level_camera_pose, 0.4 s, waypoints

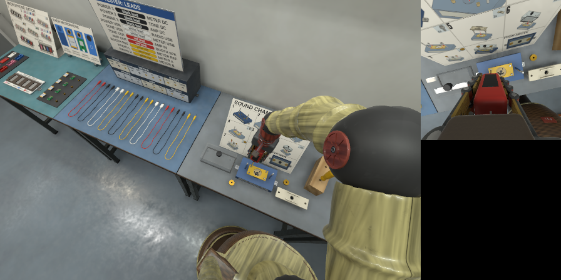R 218 806 349, 0 100 0, 82 0 -58, 41. Base. Camera 987, 0 88 47, 100 0 0
R554701337500600500582500442041 B500500500

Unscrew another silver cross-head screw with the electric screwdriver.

R554704337500600500581500442032 B500501500
